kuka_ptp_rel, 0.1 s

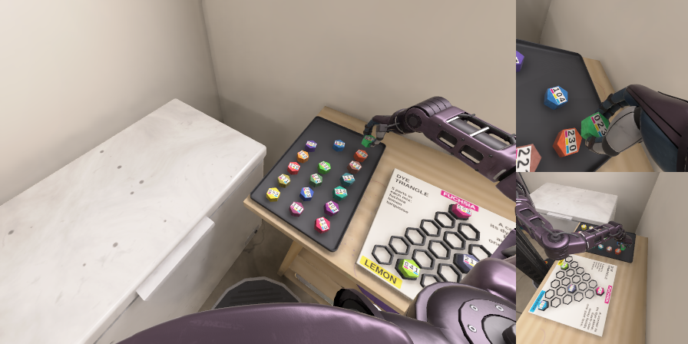R joints 65 71 -73 86 68 -48 24, 544 -409 926, 0 0 -100, 100 -7 0, 31, tips 13 17 104, 20 60 106, 5 61 105, -8 34 49, -18 33 44. Torso joints 675. Base. Camera 123 -9 1385, 57 -4 -82, -8 -100 0

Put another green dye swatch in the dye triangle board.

PTP_REL {A1 -2.04, A2 4.47, A3 -0.18, A4 4.42, A5 1.83, A6 2.96, A7 -1.82}
GRIP(15.8)
